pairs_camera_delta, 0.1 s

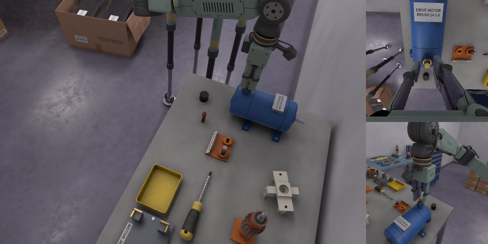R 195 -126 801, -4 54 84, -37 78 -51, 28. Camera 768, 4 -54 -84

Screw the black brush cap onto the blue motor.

position x=-1 y=-12 z=-17 rotation rx=+0.1 ry=-1.6 rz=-2.5 grip=+24
